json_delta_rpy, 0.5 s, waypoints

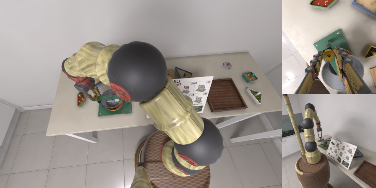R 394 465 185, 0 0 -100, 91 -41 0, 33. Camera 39 194 873, 46 -3 -89, -5 -100 0

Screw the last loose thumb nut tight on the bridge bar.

{"arm": {"position": {"x": -0.2, "y": -0.8, "z": -0.8}, "rotation": {"roll": 0.3, "pitch": 0.0, "yaw": 22.9}, "grip": 0.30}}
